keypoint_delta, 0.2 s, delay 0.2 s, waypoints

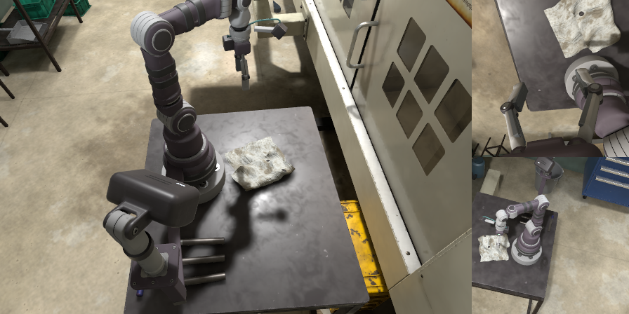R -12 486 605, 0 100 0, 20 0 -98, 62. Camera 732, -5 80 60, 100 6 0

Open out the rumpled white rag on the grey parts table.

R510599457494499470506499531
